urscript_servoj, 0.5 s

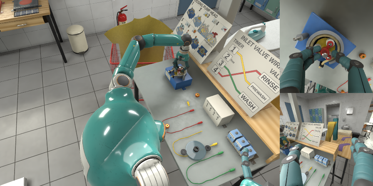R joints 11 63 65 132 99 -66 94, 375 -364 427, 88 47 -7, 48 -88 4, 126, tips 0 -75 146, 12 74 147, -12 74 147. L joints 90 80 -72 79 -82 88 -38, 529 430 116, -1 0 -100, 55 -84 -1, 27, tips 0 22 146, 12 -22 146, -12 -22 147. Torso joints 457. Base. Camera -79 -435 1050, 21 61 -76, 94 -34 -1
servoj([0.1891, 1.1056, 1.1296, 2.3096, 1.7209, -1.1481, 1.6425]) # right
rq_move(0) # right
set_thumb([0.000, -0.075, 0.146]) # right
set_index([0.012, 0.074, 0.147]) # right
set_middle([-0.012, 0.074, 0.147]) # right
servoj([1.5634, 1.4019, -1.2653, 1.3718, -1.4240, 1.5380, -0.6657]) # left
rq_move(200) # left
set_thumb([0.000, 0.022, 0.146]) # left
set_index([0.012, -0.022, 0.146]) # left
set_middle([-0.012, -0.022, 0.147]) # left
set_torso([0.457])
set_base([0.000, 0.000, 0.0000])

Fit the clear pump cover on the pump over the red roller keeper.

servoj([0.1891, 1.1061, 1.1292, 2.3032, 1.7222, -1.1499, 1.6370]) # right
servoj([1.6282, 1.4116, -1.2372, 1.4001, -1.4094, 1.6229, -0.6235]) # left
rq_move(187) # left
set_thumb([0.000, 0.026, 0.146]) # left
set_index([0.012, -0.025, 0.146]) # left
set_middle([-0.012, -0.025, 0.147]) # left
